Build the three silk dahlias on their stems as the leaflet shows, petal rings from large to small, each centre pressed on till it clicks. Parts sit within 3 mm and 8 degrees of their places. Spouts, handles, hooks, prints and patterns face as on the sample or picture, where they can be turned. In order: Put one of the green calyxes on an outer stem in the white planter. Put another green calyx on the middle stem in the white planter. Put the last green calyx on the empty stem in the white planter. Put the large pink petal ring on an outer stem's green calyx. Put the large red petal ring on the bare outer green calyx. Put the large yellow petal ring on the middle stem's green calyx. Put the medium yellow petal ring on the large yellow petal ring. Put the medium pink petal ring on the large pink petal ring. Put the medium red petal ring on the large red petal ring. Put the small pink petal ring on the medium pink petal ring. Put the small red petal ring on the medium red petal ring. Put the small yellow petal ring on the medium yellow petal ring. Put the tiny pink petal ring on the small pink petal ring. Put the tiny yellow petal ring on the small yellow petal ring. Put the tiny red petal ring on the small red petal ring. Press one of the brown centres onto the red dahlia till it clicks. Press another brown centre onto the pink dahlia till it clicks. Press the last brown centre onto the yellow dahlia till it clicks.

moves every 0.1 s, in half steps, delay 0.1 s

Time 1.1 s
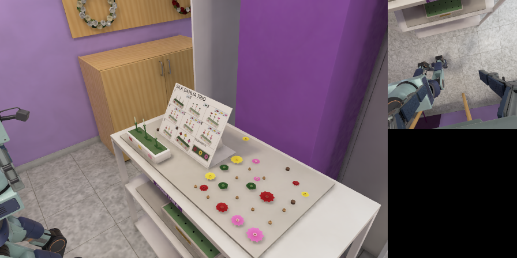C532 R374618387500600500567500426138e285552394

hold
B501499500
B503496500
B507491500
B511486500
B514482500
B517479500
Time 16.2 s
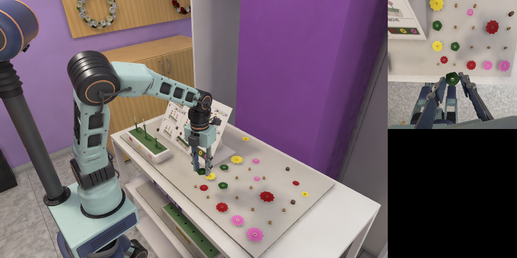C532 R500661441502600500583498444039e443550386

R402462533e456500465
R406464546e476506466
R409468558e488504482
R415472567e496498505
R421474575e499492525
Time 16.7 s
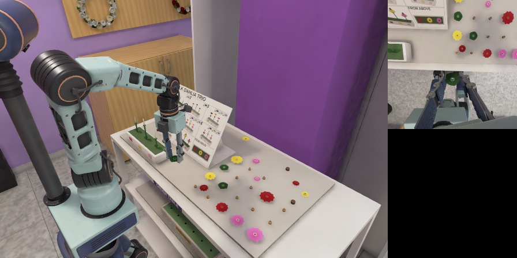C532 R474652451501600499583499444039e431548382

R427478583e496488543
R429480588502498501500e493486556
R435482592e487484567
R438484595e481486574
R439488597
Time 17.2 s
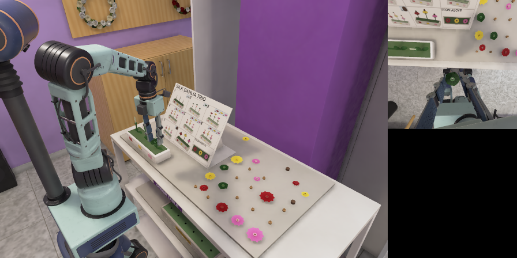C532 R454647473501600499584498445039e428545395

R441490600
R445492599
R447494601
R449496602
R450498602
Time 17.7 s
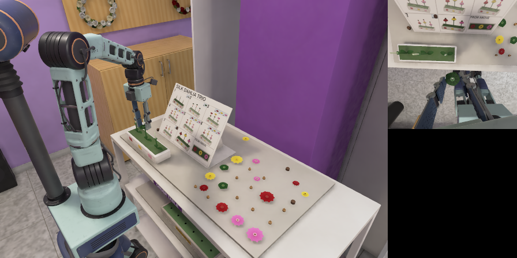C532 R438645499501600499583499445039e418543420

R452500603
R454502603e456530589
R456508604e459536588
R458512605e465544588
R464522600
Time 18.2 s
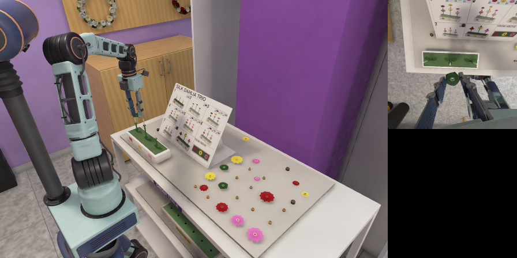C532 R425646527501600499584499445039e406551445

R469530595
R478534579
R488532557
R494520529
R499506510
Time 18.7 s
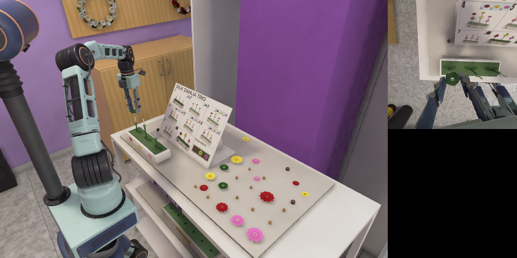C532 R417654550501600499584499445039e401565466

R500498500502498501500
hold
R502500501
hold
R496508499
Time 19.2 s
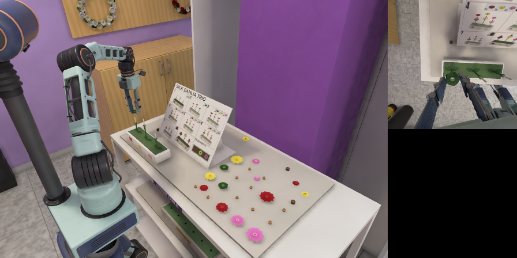C532 R417655551500600500584500446039e401565466

R490516497499500502500
R490522497
R496524499
R498522499
R500520500
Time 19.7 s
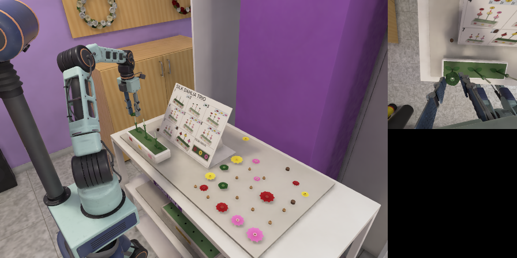C532 R416659550500600500584500446039e401566467

R500514500
hold
hold
R500518500
R500536500
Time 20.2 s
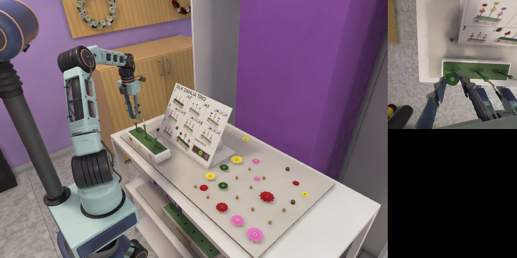C532 R416662550499600500584500446039e400566468

R500538500
R500526500500500500512
R501512498
R500504500
hold
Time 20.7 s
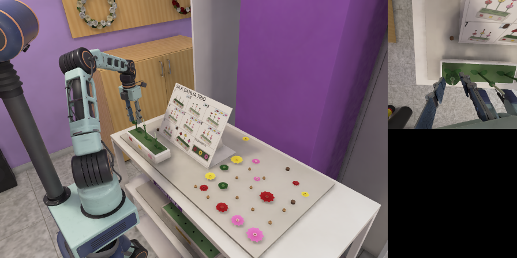C532 R416670550499600499584500446043e400568470

R500496500
R500480500
R502460501e495490488
R502446501
R505438495500500500504
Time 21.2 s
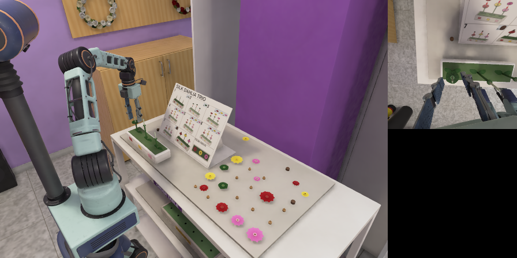C532 R416667550499600500584500446052e400567468

R531440478500496500500
R562452457500490500500
R580466444500484500500
R588480439500478500500
R590490440501472498500
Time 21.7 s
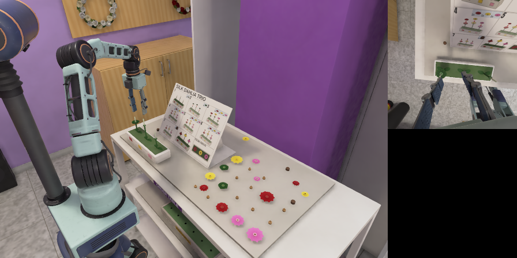C532 R425652544500600500587501450056e406559460

R590496440501470498500
R588504439500470500500e530482469
R589512442500470500500
R589520442501468498500
R589524442501466498500
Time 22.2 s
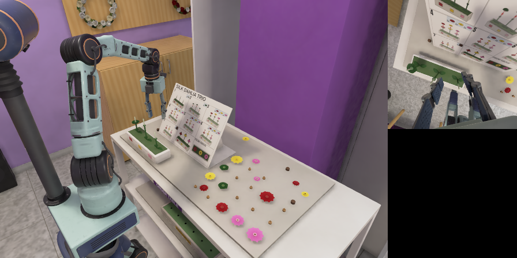C532 R452651526499600502598501478056e415553450

R587526441501466498500
R585530441501466498500
R583532440502466501500
R582532438502464501500
R579530433501466498500
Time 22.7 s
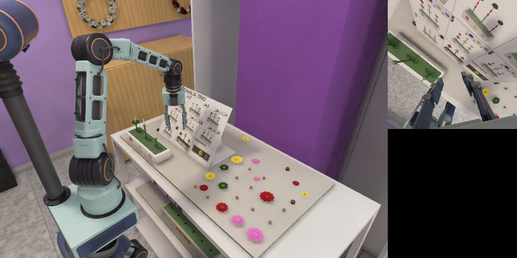C532 R476659510499600503599501510056e426551446

R577526432501466498500e530504496
R576524428501466498500e532504497
R575522426502468501500e538504492
R575522424502470501500
R576526430501472498500
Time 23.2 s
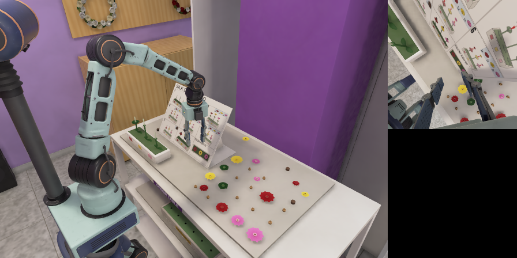C532 R498666491497600504591501541056e436552445

R578540453501472498500
R581554477500474500500
R575566507500482500500
R564570524501488498500
R547560524
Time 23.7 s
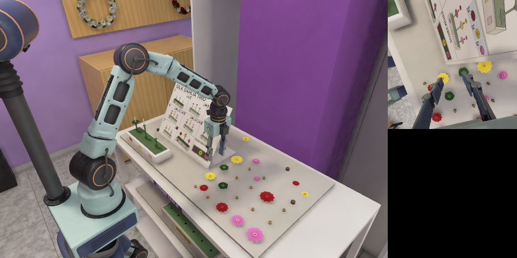C532 R519679481495600505579501561056e453561449

R533544516
R516524509
hold
R499498502
hold
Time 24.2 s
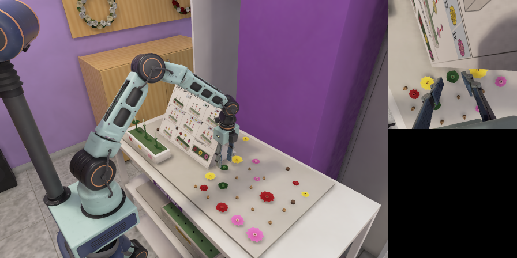C532 R527689484496600505577500563056e462569455

R500502500
R501518498495500496500
R501532498491500493500e492516529
R500530500493500494500
R500520500
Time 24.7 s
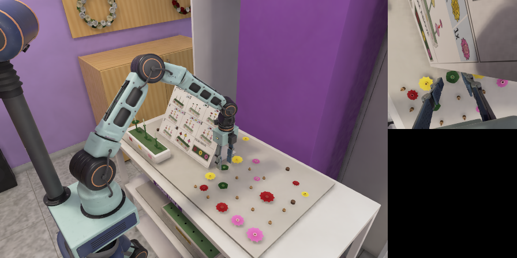C532 R527692484499600502577500563056e461571457

R501508498
hold
R500500500
R500500500500500500481
hold
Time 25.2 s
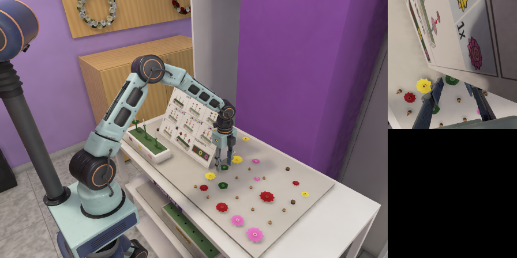C532 R527695484500600500577500563056e461572459

hold
hold
hold
hold
R500484500500500500496
R499466498
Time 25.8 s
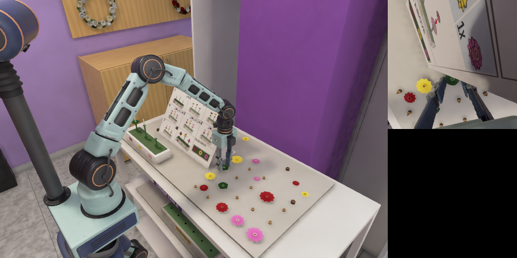C532 R527695484500600500577500563040e461572459

R484446489500504500500
R468432483500510500500
R449426482499518502500
R433430485499526502500
R422440503499532502500
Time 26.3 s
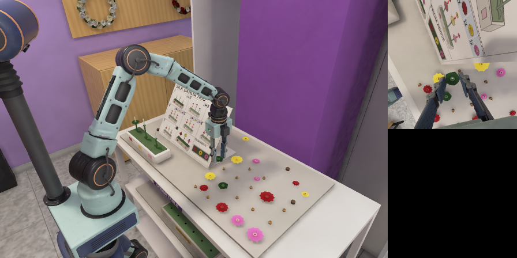C532 R519678480500600501584499555039e452562452

R415448522498534501500
R417460537498534501500e437476488
R421468546499534502500e446482493
R421470551499534502500e452486493
R426472550499534502500
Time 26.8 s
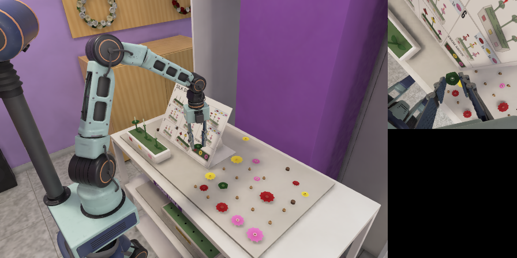C532 R498666487500600501596499529039e434552446

R426474550499536502500
R428474548499536502500
R428472550500536500500
R426474550500536500500
R423474551501536502500
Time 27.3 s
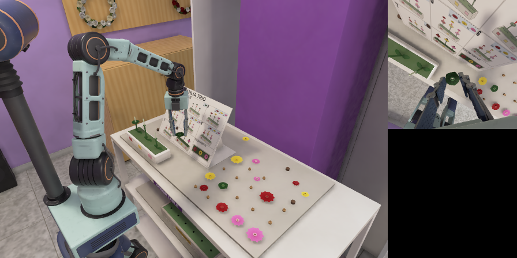C532 R476658502501600500600499492039e423550443

R423476551501534502500
R421476553499534502500e469502508
R418476556500534500500e465506513
R415478557500534500500
R418480556500530500500
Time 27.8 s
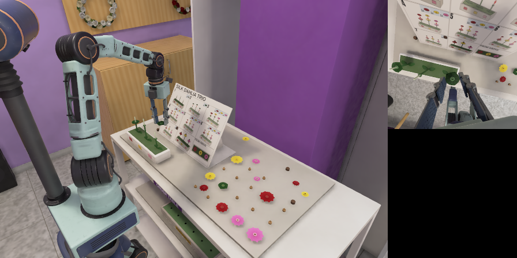C532 R456652515500600500593500463039e415550444

R420484554501524502500
R423488551501516502500
R437496540500508500500
R455504529
R475504516
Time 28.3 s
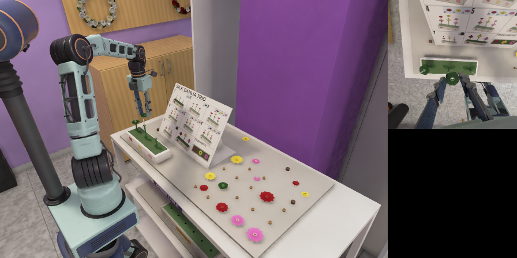C532 R433648530500600499584499446039e408553449

hold
hold
hold
R502514501
R501526502
